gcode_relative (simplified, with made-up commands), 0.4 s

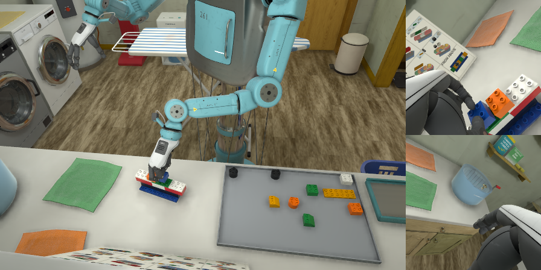R 476 -308 282, 0 0 -100, 100 0 0, 96, tips 15 -12 123, 21 106 124, 4 106 125. L 540 191 79, 0 1 -100, -93 -36 -1, 8, tips 19 -31 107, 18 -62 109, 6 -45 63. Base. Camera 823 729 794, -48 -56 -68, -73 68 -5

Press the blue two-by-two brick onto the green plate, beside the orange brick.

T2 G91 G1 X2.7 Y-1.2 Z-5.8 A0.0 B0.0 C0.0 S0.0
